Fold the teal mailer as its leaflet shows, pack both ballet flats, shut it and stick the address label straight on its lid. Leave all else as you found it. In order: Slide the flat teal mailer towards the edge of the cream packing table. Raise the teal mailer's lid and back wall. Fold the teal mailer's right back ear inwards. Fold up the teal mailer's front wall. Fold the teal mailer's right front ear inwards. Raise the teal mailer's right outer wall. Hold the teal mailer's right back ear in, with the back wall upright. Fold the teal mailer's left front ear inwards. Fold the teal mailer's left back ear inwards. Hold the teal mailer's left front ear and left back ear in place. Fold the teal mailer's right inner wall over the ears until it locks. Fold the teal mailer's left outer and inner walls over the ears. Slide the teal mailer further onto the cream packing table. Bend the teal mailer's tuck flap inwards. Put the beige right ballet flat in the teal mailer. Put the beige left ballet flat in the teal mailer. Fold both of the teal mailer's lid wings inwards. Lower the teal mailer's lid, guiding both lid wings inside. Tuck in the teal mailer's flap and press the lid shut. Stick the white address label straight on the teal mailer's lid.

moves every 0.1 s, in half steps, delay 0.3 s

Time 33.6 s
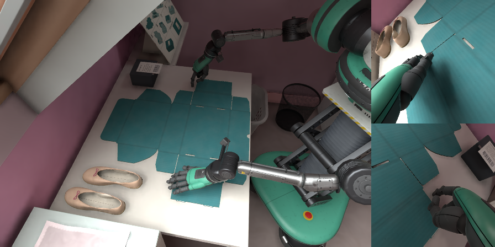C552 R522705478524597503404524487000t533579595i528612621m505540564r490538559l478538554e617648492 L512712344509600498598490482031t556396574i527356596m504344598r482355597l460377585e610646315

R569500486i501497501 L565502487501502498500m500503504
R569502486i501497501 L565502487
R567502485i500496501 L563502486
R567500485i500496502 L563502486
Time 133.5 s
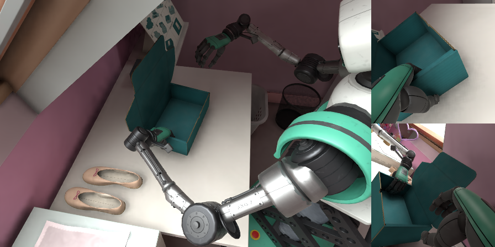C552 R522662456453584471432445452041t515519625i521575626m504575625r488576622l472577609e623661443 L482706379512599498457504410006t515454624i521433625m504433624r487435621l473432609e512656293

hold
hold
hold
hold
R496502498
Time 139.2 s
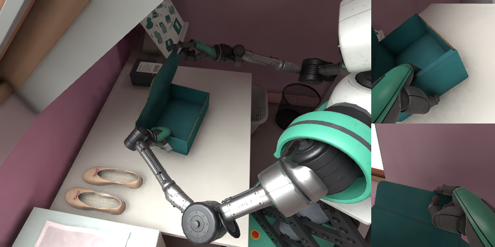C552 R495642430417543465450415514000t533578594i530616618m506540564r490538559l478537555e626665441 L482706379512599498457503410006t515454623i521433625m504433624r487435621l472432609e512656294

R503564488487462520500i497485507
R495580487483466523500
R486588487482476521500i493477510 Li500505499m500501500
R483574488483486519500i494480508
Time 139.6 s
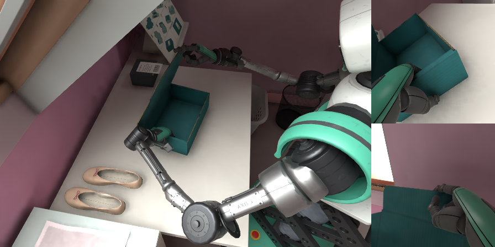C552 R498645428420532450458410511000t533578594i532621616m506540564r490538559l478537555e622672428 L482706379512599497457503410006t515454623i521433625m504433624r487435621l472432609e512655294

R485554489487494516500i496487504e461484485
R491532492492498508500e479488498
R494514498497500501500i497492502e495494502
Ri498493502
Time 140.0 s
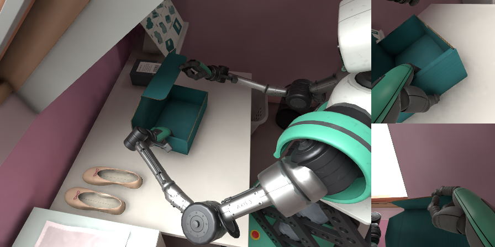C552 R498660425427510433472405516000t533578594i529607623m506540564r490538559l478537555e610673418 L482706379513599498457503410005t516453623i521433625m504433625r487435621l472432609e512656294

hold
hold
R492476508508504491500i500496501
R490448513514510482500i500497501
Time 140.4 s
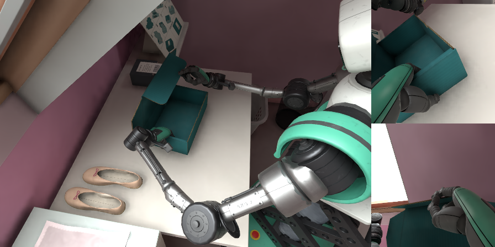C552 R497663424427504432476405520000t533578594i527603624m506540564r490538559l478537555e608671418 L482706379513599498457503410005t516453623i521433625m504433625r487435621l472432609e512655294

R489424519518518473500i500499500
R492414525521528466500
R493420525519536467500i500501500e563470591
R497434523513540471500i501502499e563440610
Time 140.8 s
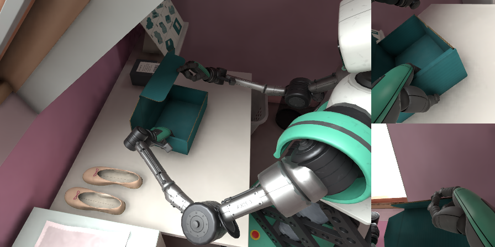C552 R496658426425513435470406515000t533578594i527602624m506540564r490538559l478537555e611672420 L482706379513599498457504410005t516453623i521433625m504433625r487435621l472432609e512655294

R497456516509530480500i502507497
R502474512507518490500
R496478494505508493500i501505498e516408574
R493478491505506493500e508370582
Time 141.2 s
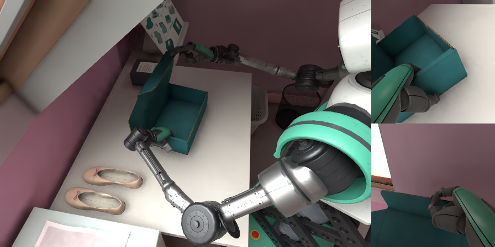C552 R494643432419540457451414513000t533578594i527603624m506540564r490538559l478537555e624665439 L482706379513599498457504410005t516453623i521432625m504433625r487435621l472432609e512655294

R501490518505512489500i500501500e510352572
R505494524502514490500e508370547
R503492523505514489500e502392525
R518496538516502483500e521430516
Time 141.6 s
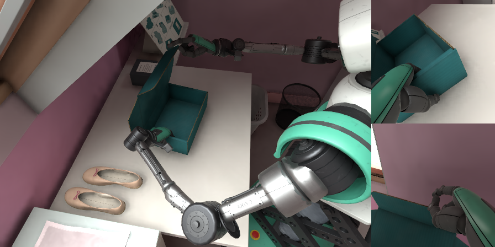C552 R494637432418547467447416514000t533578594i529609621m506540564r490538559l478537555e628644456 L482706379513599498457504410005t516453623i521432625m504433625r487435621l472432609e512656294

R539498561528484475500
R554504578534474471500
R556506583537472470500
R555522585531472474500
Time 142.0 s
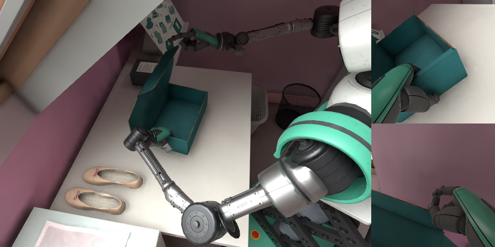C552 R496634438420555476441420513000t533578594i529610621m506540564r490538559l478537555e631622463 L482706379513599498457504410005t516453623i521432625m504433625r487435621l472432609e512655294

R550540587522474479500
R543560588513478486500
R535570585507482490500e485520494
R542574579503490493500e495518496
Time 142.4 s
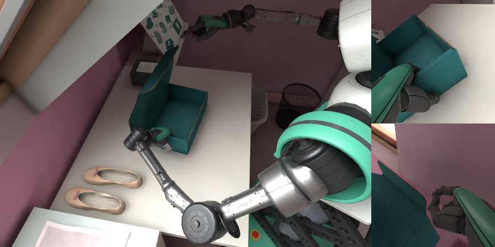C552 R510637456438575479427434481000t533578594i529610621m506540564r490538559l478537555e638626463 L482706379513599498457504410005t516453623i521433625m504433625r487435621l472432609e512655294

R554570571e514520497
R575562552502510501500e564520497
R598548531500524504500e617514492
R611540515497532507500e641502480
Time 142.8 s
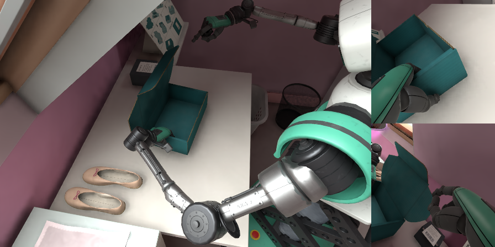C552 R520652475447581477425442468000t533578594i529610621m506540564r490538559l478537555e637631462 L482706379513599498457504410005t516453624i521433625m504433625r487435621l472432609e512655294

R613540510496534509500e637488470
R588532508497528507500
R556522507498518504500
R537516505499512502500
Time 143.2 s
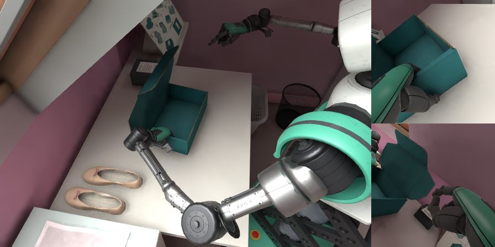C552 R540663483441580485423439479000t533578594i529610621m506540564r490538559l478537555e659634460 L482706379513599498457504410005t516453624i521433625m504433625r487435621l472432609e512655294

R533514504499510502500
R533514504498510504500
R535514504498510504500
R537514505498512504500
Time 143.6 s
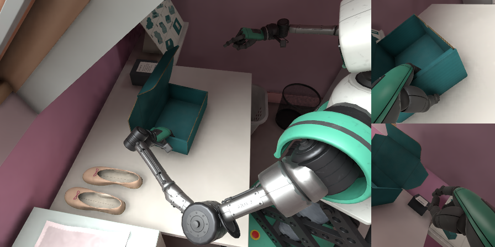C552 R555668485436577494424436492000t533578594i529610621m506540564r490538559l478537555e676630455 L482706379513599498457504410005t516453623i521433625m504433625r487435621l472432609e512655294

R538516503498512504500
R533514504499510502500
R518508503500506500500
hold
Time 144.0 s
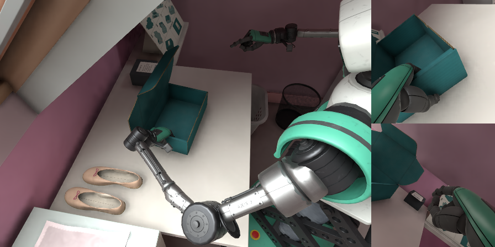C552 R563670486434575499425434499000t533578594i529610621m506540564r490538559l478537555e683631450 L482706379513599498457504410005t516453623i521433625m504433625r487435621l472432609e512655294

hold
hold
L498502499500500500500
hold
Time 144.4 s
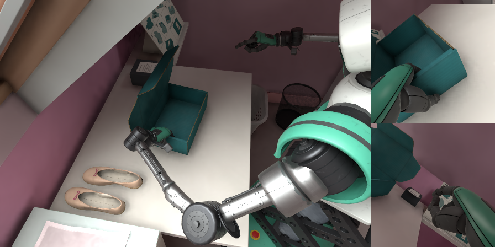C552 R568672487433574502426433502000t533578594i529610621m506540564r490538559l478537555e687632447 L482706379513599498457504410005t516453623i521433625m504433625r487435621l472432609e512655294

R500500500
hold
hold
L500500500500500500500
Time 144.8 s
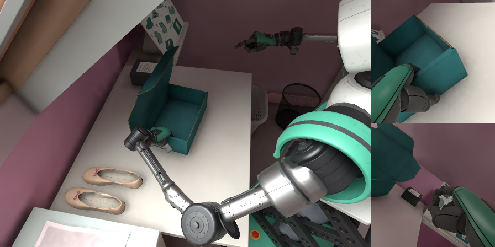C552 R568672487433574502426433502000t533578594i529610621m506540564r490538559l478537555e687632447 L481706379512599498457503410005t516453624i521432625m504433625r487435621l472432609e512655293

Lt500491496i499507498
hold
hold
Lt500494498i500504499m501500500
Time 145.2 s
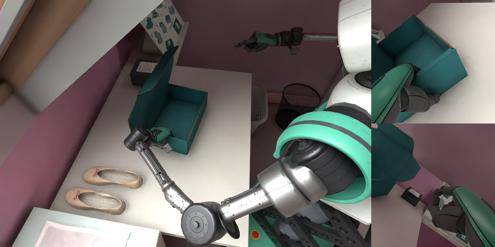C552 R568672487433574502426433502000t533578594i529610621m506540564r490538559l478537555e687632447 L481706379511599498457503410005t516453624i521432625m504433625r487435621l473432609e512655293

Lt500498500i500501500m501500500
Lt500501500i500499500m500499500r500499500l500499500
Lt500501500i500498500m499498500r500498500l500498500
Lt500502500i500498500m499497500r500497500l500497500
Lt500502500i500498500m500497500r500497500l500497500
Lt500510500i500494500m500493500r500493500l500493500
Lt500522500i500489500m500489500r500488500l501491500
Lt500523500i500489500m500489500r500489500l501491500
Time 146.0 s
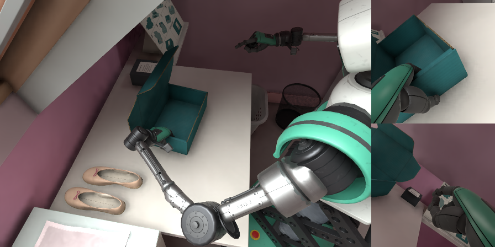C552 R568672487433574502426433502000t533578594i529610621m506540564r490538559l478537555e687632447 L481706379512599498457503410009t516455624i521430625m504432625r487433621l472431609e512655293

Li500494500m500494500r500494500l500495500
Lt500508500i501500500m500499500r500500501
Li500503500m500503500r500503500l500501500
Li500504500m500504500l500503500
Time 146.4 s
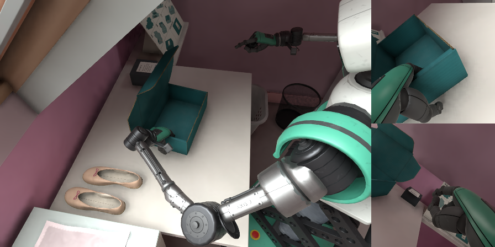C552 R568672487433574502426433502000t533578594i529610621m506540564r490538559l478537555e687632447 L481706379512599498457503410039t516474624i521420626m504420625r487421621l473421609e512655293

Li500504500m500504500r500502500
Lm500503500
hold
L500494500499498497500
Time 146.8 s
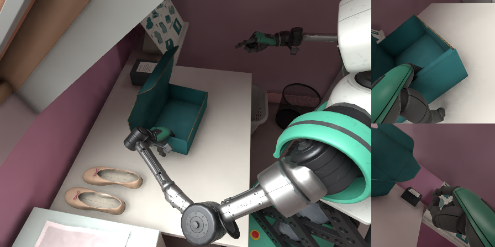C552 R568672487433574502426433502000t533578594i529610621m506540564r490538559l478537555e687632447 L481706379512599498457503410046t515482624i521421626m504421625r487422621l473420609e512655293

L503474499499494497500
L503448499500490504500
L503422499502488512500
L501408494504488517500
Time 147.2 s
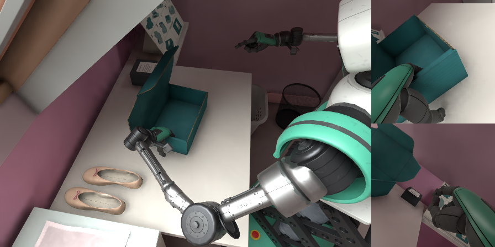C552 R568672487433574502426433502000t533578594i529610621m506540564r490538559l478537555e687632447 L482705379512599498457503410044t515482624i521423626m504424625r487423622l472422609e512655293

L492410473505488519500
L482426446505488519500
L470452413505488518500
L466472398504492515500
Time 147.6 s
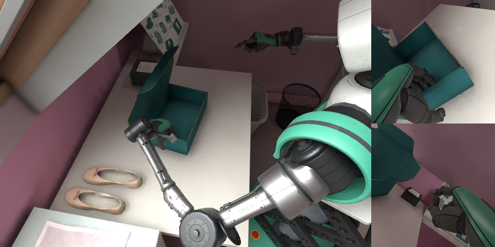C552 R568672487433574502426433502000t533578594i529610621m506540564r490538559l478537555e687632447 L481690378505600499465501406044t515482624i521423626m504424625r487423622l472422609e511650286

L468486418503496512500
L470492443502498510500e512426453
L470496452502500510500e508430466
L472494455502500510500e516468474
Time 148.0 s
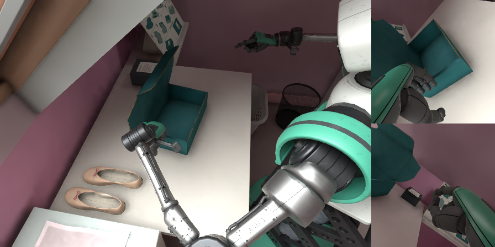C552 R568672487433574502426433502000t533578594i529610621m506540564r490538559l478537555e687633447 L475679362491600503473501404044t515482624i521423626m504424625r487423622l472422609e514637267

L451498448503504514500e519522486
L417506436505508519500e512536498
L395518446505506519500e494522513
L389530465504500517500e479528533
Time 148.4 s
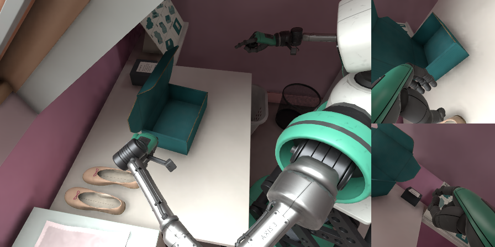C552 R568672487433574502426433502000t533578594i529610621m506540564r490538559l478537555e687633447 L468677351483598505474501404044t515482624i521423626m504424625r487423622l472422609e517625259

L406534490502492512500
L435536513499484506500
L466526518498486504500
L489510510
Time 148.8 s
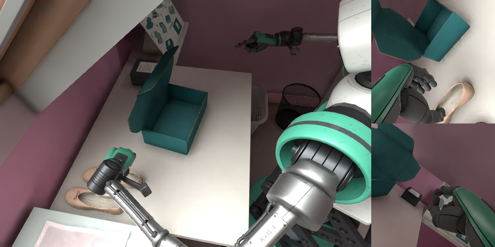C552 R568672487433574502426433502000t533578594i529610621m506540564r490538559l478537555e687633447 L447681340470595510470501404044t515482624i521423626m504424625r487423622l473422609e517632262

hold
hold
hold
hold
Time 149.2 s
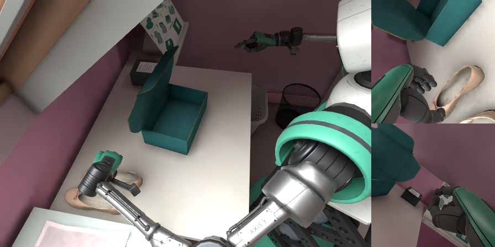C552 R568672487433574502426433502000t533578594i529610621m506540564r490538559l478537555e687633447 L438686342467594507478500402044t515482624i521423626m504424625r487423622l473422609e514638269

hold
R503498499
hold
hold
hold
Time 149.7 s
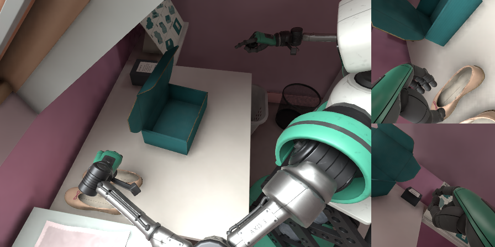C552 R568672487433574502426433502000t533578594i529610621m506540564r490538559l478537555e687633447 L438686342467594507478500402044t515482624i521423626m504424625r487423622l473422609e514638269

L497514501t500497500i500504500m500503500r500504500l500505500
L493530501502504501500t500496500i500506500m500504500r500505500l500506500
L489546500502506501500m500504500r500505500l500506500
L489556500500506500500t499496500i500506500m500504500r500505500l500506500
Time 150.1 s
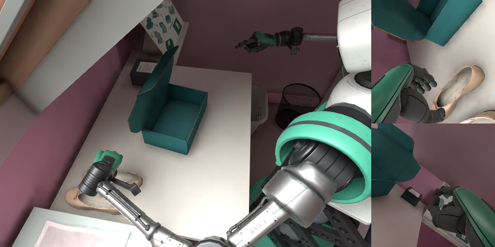C552 R568672487433574502426433502000t533578594i529610621m506540564r490538559l478537555e688632447 L438686342467594507478500402043t515482624i521424626m504424625r487423622l472422609e514638269

L494554499t499496500i500506500m500504500r500505500l500505500
L498546499t500496500i500506500m500504500r500505500l500505500
L498536499t500496500i500506500m500504500r500505500l500505500
L500530500t500496500i500506500m500504500r500505500l500505500
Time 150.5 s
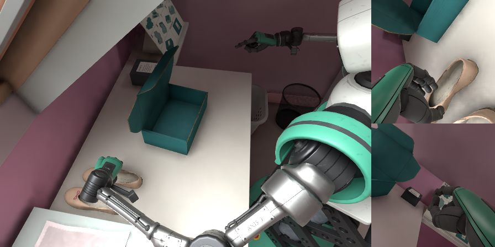C552 R568672487433574502426433502000t533578594i529610621m506540564r490538559l478537555e688632447 L436697342467594509474501403032t515478624i521431626m504429625r487430622l472430609e514643273

L500516500t500496500i500506500m500504500r500505500l500504500
Lt500496500i500506500m500504500r500505500l500504500
Lt500495500i500501499m500504500r500505500l500504500
Lt500495500i500500499m500504500r500506500l500504500
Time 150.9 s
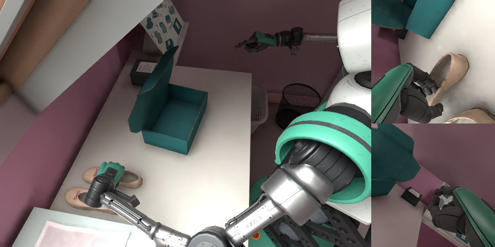C552 R568672487433574502426433502000t533578594i529610621m506540564r490538559l478537555e688632447 L436705342467594509474500403021t515473624i521439626m504434625r487437622l472437609e514647276

Lt500495500m500504500r500506500l500504500
Lt500495500m500504500r500506500l500505500
Lt500495500m500505500r500505500l501505500
Lt500495500m500505500
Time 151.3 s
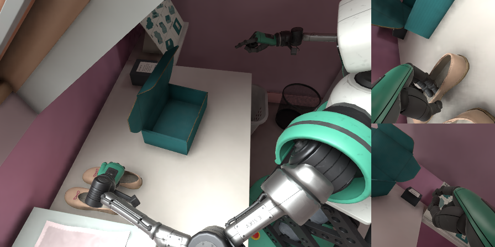C552 R568672487433574502426433502000t533578594i529610621m506540564r490538559l478537555e688632447 L436705343467594509474500403012t515467624i521441625m504439625r487443622l472442609e514647276

L500500500t500495500m500505500
L500496500t499500500m500505500
L500472500t500495498i500502499m500501499r500499500l500499500
L500448500t501486495i499506498m500502498
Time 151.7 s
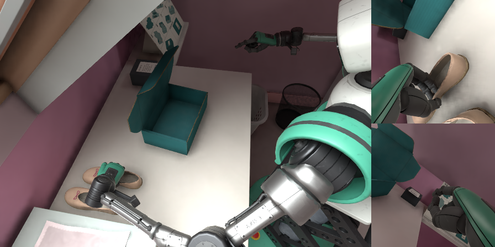C552 R568672487433574502426433502000t533578594i529610621m506540564r490538559l478537555e688632447 L436705342467594509474500403004t515462625i521440625m504445625r487449622l473447609e514647276

R502498501 L500436500t502479491i499509497m501504497
L501438498t502481492i499510497m501507496
L503460499t502483493m501509495
Li500511496
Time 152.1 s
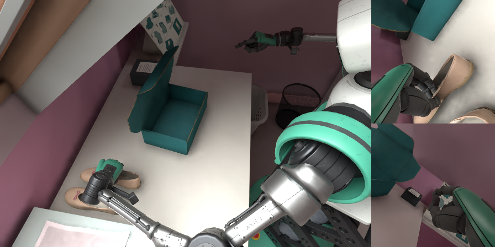C552 R568672487433574502426433502000t533578594i529610621m506540564r490538559l478537555e688632447 L436698342467594509474500403001t515459624i521442625m504444626r487448622l473446609e514645274

hold
Lt502484493
hold
L499498502e504518511
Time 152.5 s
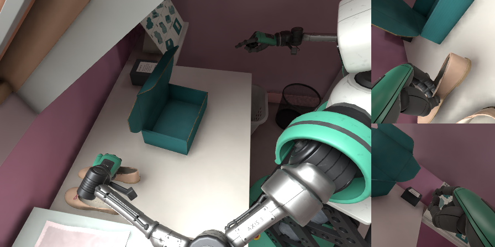C552 R568672487433574502426433502000t533578594i529610621m506540564r490538559l478537555e688632447 L436691342467594509474500403000t515458623i521442625m505444625r487448622l473446609e513642272

Le509540524
L500500500e513552532
L501500498500500500500e515554537
Le514552543
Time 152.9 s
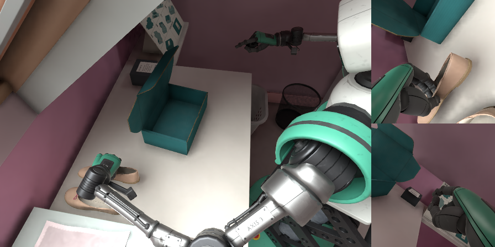C552 R568672487433574502426433502000t533578594i529610621m506540564r490538559l478537555e688632447 L436691343467594509474500403000t516458623i521442625m505444625r487448622l473446609e513644273

Le514548549
L500498500e511544555
Le511538559
L500498500e507526549
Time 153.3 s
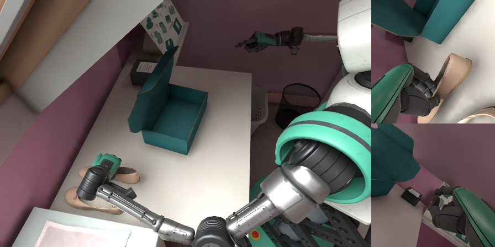C552 R568672487433574502426433502000t533578594i529610621m506540564r490538559l478537555e688632446 L436691342467594510474501403000t516458623i521442625m505444625r487448622l473446609e516655281

Le503512523
hold
hold
hold
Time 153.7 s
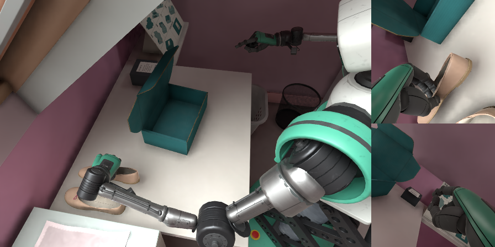C552 R568672487433574502426433502000t533578594i529610621m506540564r490538559l478537555e688632447 L436691343467594510474501403000t516458623i521442625m505444625r487448622l473446609e519663293

L519480486500508500500
L542460474500516500500t502485494m500509495
L568444475500510500500
L591434487500496500500
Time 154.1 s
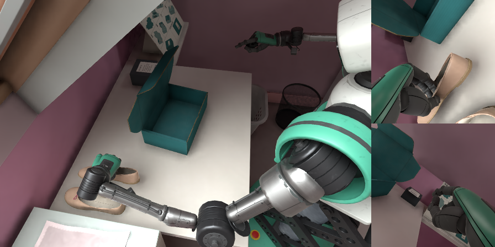C552 R568672487433574502426433502000t533578594i529610621m506540564r490538559l478537555e688632447 L436691342467594510473501404000t516458623i521442625m505444625r487448622l473446609e519663294

L607436509500476500500
L611444531501458498500e571548496
L602454551501446498500e564544514
R500500500 L590464565501442498500e546534524
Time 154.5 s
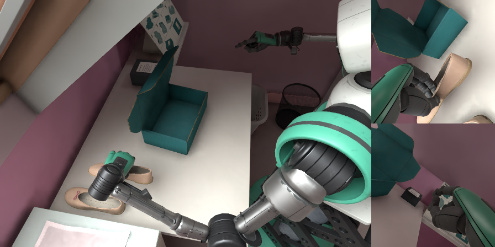C552 R568672487433574502426433502000t533578594i529610621m506540564r490538559l478537555e688632447 L452678338466594510472500404000t516458623i521442625m504445625r487448622l473446609e525667286

L574476580501442498500e524524534
L561484592503442499500e504516547
L551486598503444499500e491510561
L549490599503444499500e483504580
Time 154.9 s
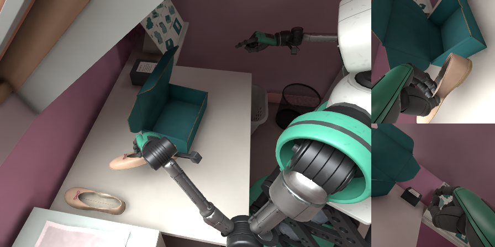C552 R568672487433574502426433502000t533578594i529610621m506540564r490538559l478537555e688632447 L473669349466594496512500401000t516458623i521442625m504445625r487448622l473446609e538676288

L542492605502442501500e480498596
L535496611502444501500
L522498616502450501500
L512504618500456500500e471466603
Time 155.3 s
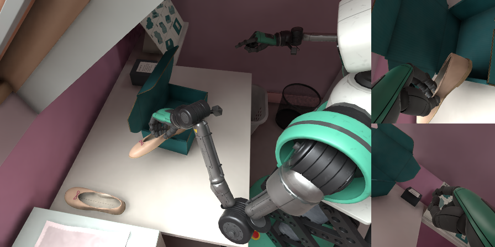C552 R568672487433574502426433502000t533578594i529610621m506540564r490538559l478537555e688632447 L484667370472594482552500415000t516458623i521442625m504445625r487448622l473446609e537678301

L502506616500462500500e457450588
L494510611502464501500e475450589
L493516608504466502500
L495526602505470504500
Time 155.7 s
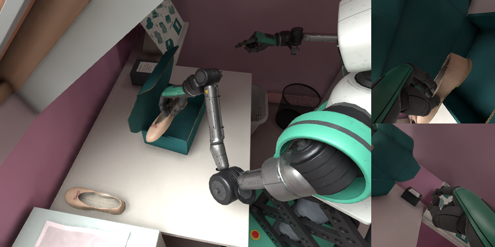C552 R568672487433574502426433502000t533578594i529610621m506540564r490538559l478537555e688632447 L489667396480594473579500439000t516458623i521442625m504445625r487448622l473446609e532674325

L497556568506482511500
L498586530507492518500
L499598506508498521500
L501596498509500519500
